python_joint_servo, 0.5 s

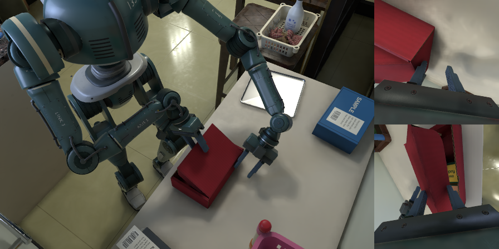R joints 41 11 -81 106 12 -90 -19, 393 52 842, 53 12 -84, -82 -19 -54, 48. L joints 53 28 -75 47 118 -62 -73, 531 134 766, -4 -70 -71, 93 23 -28, 45. Torso joints 435. Base. Camera 796 -312 1734, -46 36 -81, 66 75 -4
right.servo_j([0.719, 0.194, -1.413, 1.858, 0.204, -1.571, -0.331])
right.gripper.move(0.048)
left.servo_j([0.927, 0.481, -1.312, 0.821, 2.051, -1.077, -1.278])
left.gripper.move(0.045)
torso.move(0.435)
base.move(0.000, 0.000, 0.000)

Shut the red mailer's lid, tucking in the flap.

right.servo_j([0.654, 0.234, -1.521, 1.844, -0.046, -1.461, -0.227])
right.gripper.move(0.046)
left.servo_j([0.926, 0.481, -1.314, 0.823, 2.050, -1.082, -1.277])
left.gripper.move(0.046)
